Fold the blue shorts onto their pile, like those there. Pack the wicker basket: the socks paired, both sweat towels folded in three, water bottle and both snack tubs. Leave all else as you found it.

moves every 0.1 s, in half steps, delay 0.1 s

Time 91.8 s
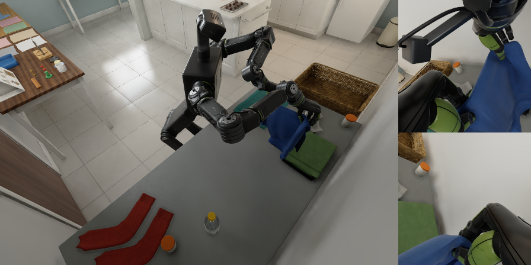C551 R617676406517597480599484506004t518527624i521546624m504547626r487547622l472549609e523637368 L587676434518597481402517492002t517468623i522450626m504453625r487453622l472451609e580627513

R501494484499502499500 L500496492497504500500
R504494473 L504496482496506499500
R507494465499502499500 L506496475493508499500
R510496459497502497500 L510496467493510499500
R513498456497504497500 L511498463493512499500
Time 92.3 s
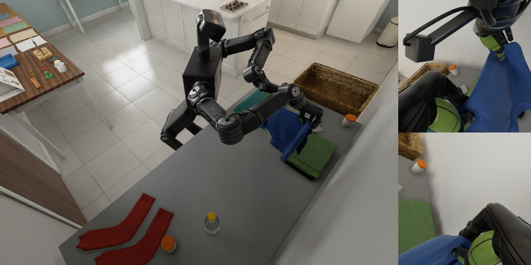C551 R618676401517596480599484505004t518527624i521546624m504547626r487547622l472549609e521638367 L588676429518596477402517495002t517468623i522450626m504453625r487453622l472451609e580628512

R514498455497504497500 L511498463490514499500
R516498453 L513498465490512499500
R518500453497502497500 L516498465492510497500
R521502456496500496500 L516502465494510497500
R526508455494498497500 L518508462496510499500
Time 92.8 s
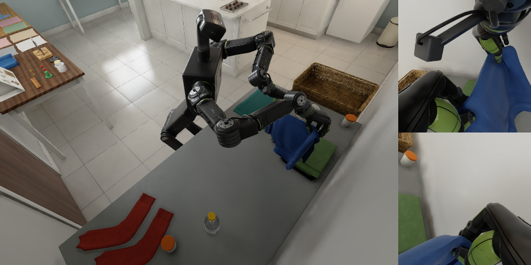C551 R623677388518596478598482503004t518527624i521546624m504547626r487547622l472549609e520641366 L594677417517594469402519504002t517467623i522449626m504453625r487453622l472451609e581633508

R526516455494496497500 L520516463499508499500
R521520465 L516520473e501540479
R517522477494498497500 L509524486499504499500e504538484
R517524494496498499500 L507526501499500501500
R518526507496498501500 L508526514499496501500
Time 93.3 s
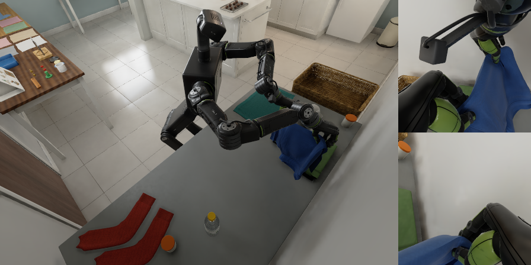C551 R628682380520595476598481506004t518527624i521546624m504547626r487547622l472549609e522644366 L599682409516593468402519508001t518467623i522448626m504453625r487453622l472451609e581640504

R525528517e531498514 L517528525500494503500e516530510
R530532524496500501500 L523532531500492503500e520542514
R532532527497500503500 L525536534499492504500
R534534528497500503500 L525536534499494504500
R531532526 L524532533501494504500e516532518
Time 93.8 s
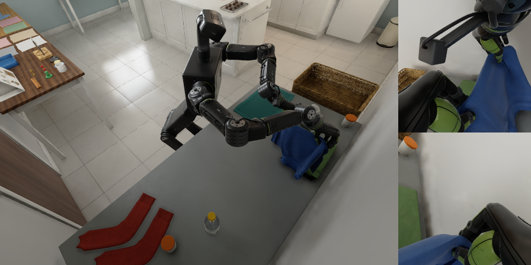C551 R635692385517595474599485507004t518527624i521546624m504547626r487547622l472549609e532645371 L606692415515594468401516501001t518467623i522448626m504453625r487453622l472451609e586649508

R527532524497500500500 L520532531501492504500e514542517
R525532523497500503500 L518532530503492503500e511536517
R527530521 L520532528503494503500
R527530521499500501500 L520532528503494503500
R525530523499500501500 L520532528503492503500
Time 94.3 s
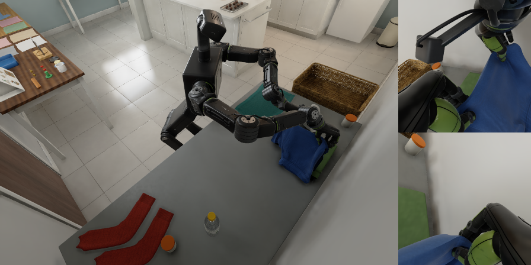C551 R642702392515595474599487508004t518527624i521546624m504547626r487547622l472549609e541647376 L613702422514595471401513495001t518467623i522448626m504453625r487453622l472451609e589657512

R525532523496500501500 L520532528503492503500e507530513
R525530523496500501500 L521532530503492503500e506540514
R525532523 L521532530504494504500
R527530524499500501500 L521532530504494504500
R525530523499500501500 L521532530503492503500
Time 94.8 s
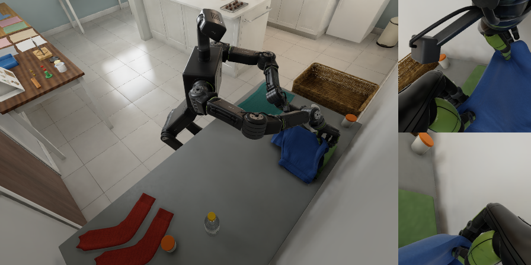C551 R649712399512595472599490509004t518527624i521546624m504547626r487547622l472549609e549651383 L619711428513596475401511488001t518467623i522448626m504453625r487453622l472451609e590664515

R527530524499500501500 L521532530501492504500
R525530523499500501500 L521532530501494504500
R527530524497500503500 L521530530501494504500e503530514
R527528524497500503500 L523530531500494503500e503536517
R525530525497500503500 L523530531499494504500e503532517
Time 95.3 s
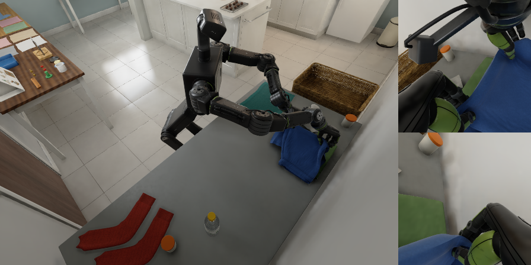C551 R656721405509595472599493509004t518527624i521546624m504547626r487547622l472549609e558657392 L626720435512597477402508482001t518467623i522449626m504452625r487453622l472451609e591671519

R527528524499500501500 L523530531499494504500
R527528524499500501500 L523530531499494504500
R527528524497500503500 L523530531501494504500
R527528524497500503500 L523530531501494504500
R525528525497502503500 L524530533499494504500
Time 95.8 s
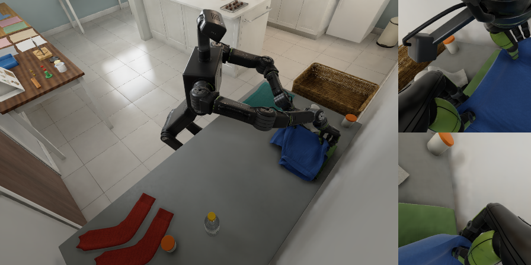C551 R663730412506595470600497509004t518527624i521546624m504547626r487547622l472549609e565664405 L632729441510597477403504476001t518467623i522449626m504452625r487453622l472451609e591677523

R525528525497502503500 L524530533499494504500
R523526523 L521526533499494504500
R517522520500500503500 L518522527
R510518516 L513516521500498503500
R506510511e508516559 L508510517500498503500
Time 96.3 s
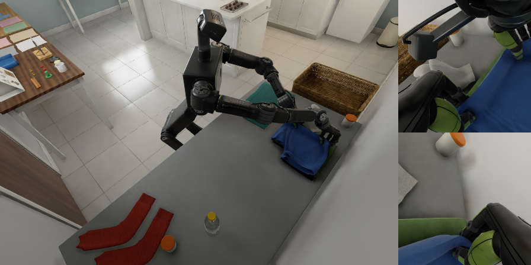C551 R669737418502595470600500509004t518527624i521546624m504547626r487547622l472549609e570673422 L639737448508597476404501472001t518467623i522449626m504452626r487453622l472451609e591680527

R500502506499500499500e506504534 L503504511
hold
hold
hold
hold
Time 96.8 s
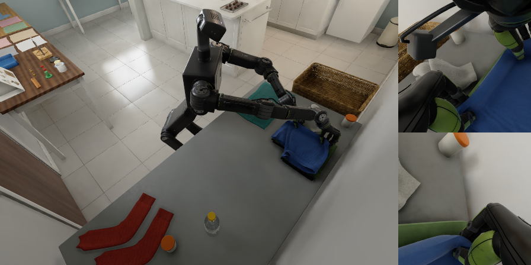C551 R669738419502595469600500508004t517527624i521546624m504547626r487547622l472549609e570673426 L639738449507597476404500472001t518467623i522449626m504452626r487453622l472451609e591681527

hold
L500500506
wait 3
R499498501t503540482i497480489m501490493r500501500l500501500 L499498507t502467483i496525487m501511493r500499500l500499501
R499496501t501526491i499495497m500502498r499510502l498508502 L499496507t500480492i498511495m500499498r499490501l497491502
R497496503t498501499i500522503m499520500r499523502l497523502 L499494507t498505501i499486501m499481501r499472502l497477503
R499492501t498484501i500536502m499534500r499530500l499531500 L500492506t497522502i500473501m499464502r498466500l499470501
Rt499479501i499530500m500531499r500526498l503528498 L499492504t497528502i499471499m500469500r501476499l503473498
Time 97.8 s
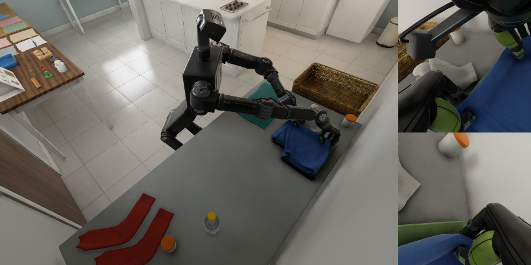C551 R669738419502595469600500509016t516528623i522558626m504560626r486563624l469564612e571673426 L639737449507597476404500471011t518467623i521441627m504441626r486434624l469435612e591680528

R496492501t499479500i499520498m501520498r501515498l503515498 L497492503t498526500i499477497m501484498r502488498
R494492500t500485499i500507498m500507499r501507499l502507499 L497492503t499511499i499491498m500495498l502493498
R494490500i500503500m500501500 L497490500t500501500r501498499
R494492503t500500501 L497492500t500496500m500499500r500499500
R494490503t500506501m500499500 L497494500
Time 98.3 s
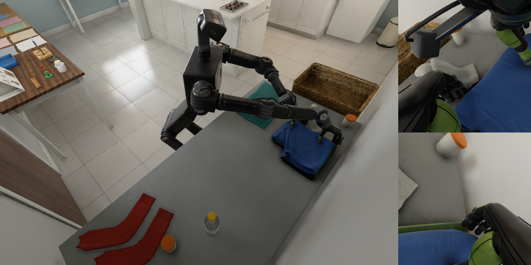C551 R670737419503595469600500508067t515503623i521585625m504585625r487584621l472587610e571672426 L640736449507597476404500471063t515493624i520415625m504416625r488416621l472414609e592680528

Ri500499500 L499494501i501501500
R493492501 L499492501
Rt500502500
hold
hold
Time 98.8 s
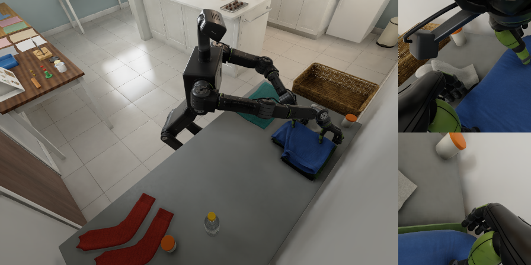C551 R670736419503595469600500508060t515509624i521584626m504584625r487584621l472587610e571671425 L640735449507597476404500472060t515491624i521416625m504416625r488416622l472414609e592679528

hold
hold
R494494503 L499498504
hold
hold
L499498501
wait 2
R490484501501502501500 L494484500
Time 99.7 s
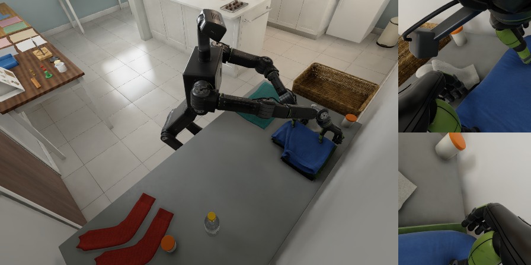C551 R670735419503595469600500508060t515509624i521584626m504584625r487584621l472587610e571671425 L640735450507597477404500472060t515491624i521416625m504416625r488416622l472414609e592679528

R486468500503504500500 L490470499503504500500e504480499
R480448497506504500500 L489452497506508500500e506470500
R473436496508506500500 L484440496506510500500e507466499
R467426493510508499500 L479430496507510501500e506462500
R462428493511510500500 L475430497507512501500e506462497
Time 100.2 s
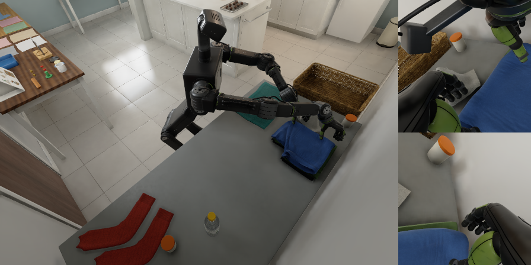C551 R666725418501596474600500504060t515510624i521584626m504584625r487584621l472587610e569661415 L637725449505598480403501477060t515491624i521416625m504416625r488416622l472414609e593674529

R458434491511510500500 L475434497507514501500e504462501
R453444493510512499500e472446455 L475444500507516501500
R449448489508512500500e469446458 L475450503507516501500
R445450487508512500500 L472452506506518500500
R442452484510514499500 L469452506506518500500
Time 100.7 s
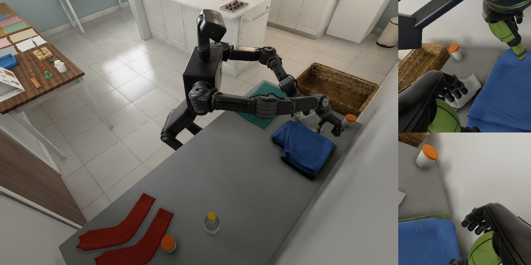C551 R653708415500599483600499493060t515510624i521584626m504584625r487584621l472587610e558641398 L630708449502599486400501492060t515491624i521416625m504416625r488416622l472414609e595663531

R436456482508514500500 L467456507507518499500
R432458480507514499500 L465460510508516500500
R428460479507514499500 L463460511507516501500
R422464476508514500500 L462464513506518500500
R418468474508514500500 L462468515507518499500
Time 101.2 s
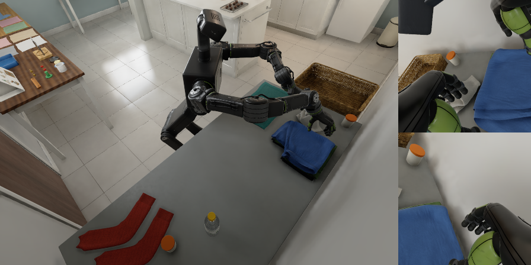C551 R635698409500600491598499479060t515510624i521584626m504584625r487584621l472587610e543632384 L620698451501600492400501508060t515491624i521416625m504416625r488416622l472414609e595657534

R415474472508514500500 L460474517508518500500
R412478472508514500500 L458476517506518500500
R417484473507512499500 L460484517506516500500
R425490476506510500500e435520457 L467490518506512500500
R441494480504508501500e451524467 L475494514504510501500
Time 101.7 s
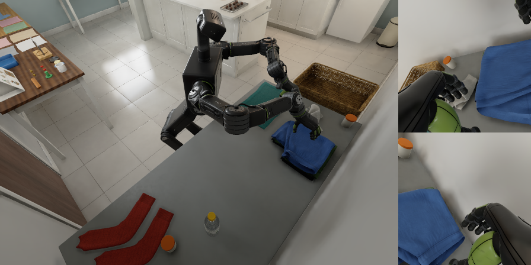C551 R615693402501600498595499469060t515510624i521584626m504584625r487584621l472587610e527631373 L611693455501600498403501522060t515491624i521416625m504416625r488416622l472414609e595654538

R459496487503506500500 L482496510503508500500
R479496496 L490498507
hold
hold
hold
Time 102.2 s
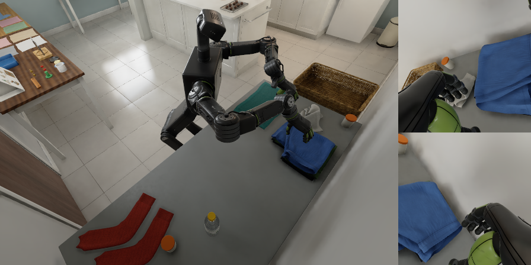C551 R608692400501600500594499465060t515510624i521584626m504584625r487584621l472587610e519635367 L608693456501600500404501527060t515491624i521416625m504416625r488416622l472414609e595654540

R499498501
hold
R499498501
R500498503
hold
R500498503
hold
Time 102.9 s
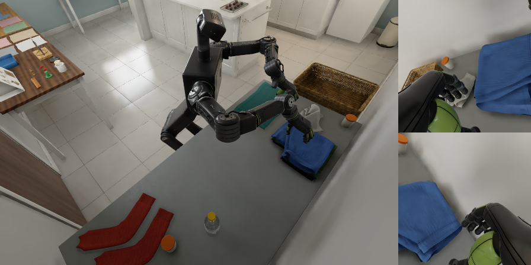C551 R608693399500600500594500465060t515510624i521584626m504584625r487584621l472587610e519635368 L608693456500600500404500526060t515491624i521416625m504416625r488416622l472414609e595654540

hold
R501494513500504500500 L496494516500502500500
R506492525501510499500 L494492531500506500500e501496533
R508490542501514499500 L491490551500508500500e500492551
R511488554501520499500 L490490566500512500500
R515486564501524499500 L489488579500516500500
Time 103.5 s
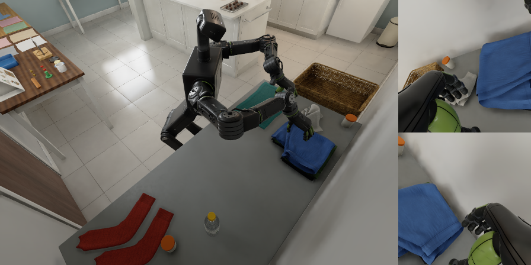C551 R609692405501600501591500458060t515510624i521584626m504584625r487584621l472587610e525632372 L607692464500600500405500531060t515491624i521416625m504416625r488416622l472414609e595653550

R517484571503528497500e561466550 L487486589500516500500
R517484574503528497500e561466555 L484486592500516500500
R518482572503528497500e561470561 L484484592500518500500
R518484572503530497500 L484486592501518501500
R517484571503528497500 L486484588501516501500
